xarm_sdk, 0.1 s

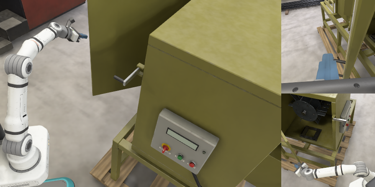R 438 611 1355, 77 40 -50, 47 -88 0, 0. Camera 413 -728 2291, 22 64 -73, 97 -21 11
arm.set_servo_cartesian([438.3, 611.2, 1355.3, 179.8, -59.9, 28.0])
arm.set_gripper_position(0)

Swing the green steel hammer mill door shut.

arm.set_servo_cartesian([459.3, 627.2, 1361.0, 180.3, -60.4, 26.6])
